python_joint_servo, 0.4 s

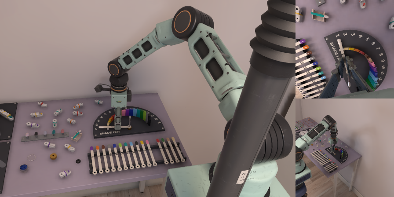R joints -4 66 27 79 -36 44 -39, 570 205 817, -1 0 -100, 99 -14 -1, 11. Torso joints 438. Base. Camera -345 382 1626, 77 -25 -58, -25 -96 9
arm.servo_j([-0.071, 1.150, 0.465, 1.383, -0.632, 0.764, -0.673])
arm.gripper.move(0.011)
torso.move(0.438)
base.move(0.000, 0.000, 0.000)

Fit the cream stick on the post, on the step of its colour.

arm.servo_j([-0.061, 1.114, 0.475, 1.403, -0.622, 0.781, -0.677])
arm.gripper.move(0.024)
